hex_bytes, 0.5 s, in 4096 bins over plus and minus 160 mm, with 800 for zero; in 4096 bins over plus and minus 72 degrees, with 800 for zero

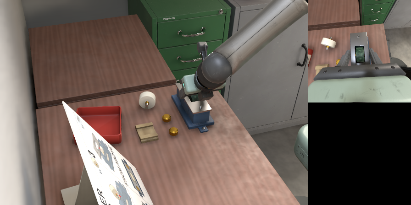R 114 707 953, -17 79 59, 96 0 29, 57. Camera 774, 0 61 79, 100 0 0

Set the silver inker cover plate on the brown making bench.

8BA800718800800800919
